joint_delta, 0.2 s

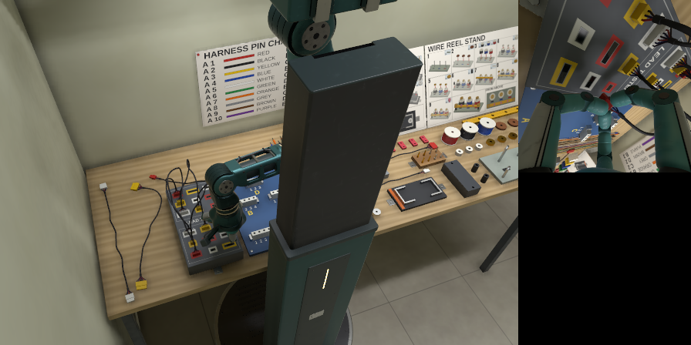R joints -94 -18 107 14 -92 94, 103 175 852, 44 -5 -90, 90 3 44, 8, tips 0 -4 128, 15 9 136, -13 8 135. Torso joints 830. Base. Camera -630 386 1924, 61 -26 -75, -38 -93 2

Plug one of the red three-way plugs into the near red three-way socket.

R532514463468514470492t500500500i482490485m517490486
